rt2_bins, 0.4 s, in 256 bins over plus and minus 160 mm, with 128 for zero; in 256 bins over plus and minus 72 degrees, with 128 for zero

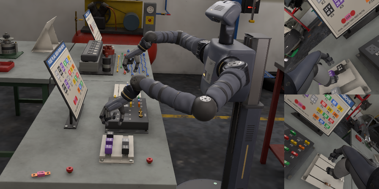R 480 -320 983, 0 0 -100, 100 -7 0, 23, tips 14 28 124, 24 66 125, 6 65 125, -10 40 66, -22 39 60. L 606 234 905, 0 0 -100, -100 8 0, 41, tips 15 -19 124, 23 -74 125, 7 -75 125, -10 -40 66, -22 -39 59. Base. Camera 672 1611 1554, -13 -93 -35, -99 12 5

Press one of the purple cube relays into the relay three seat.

0 128 128 128 128 128 128 195 128 128 128 128 128 128 128 128 128 128 128 128 128 128 128 138 161 120 128 128 128 145 128 128 128 128 128 128 128 128 128 128 128 128 128 128 128 128 128 128
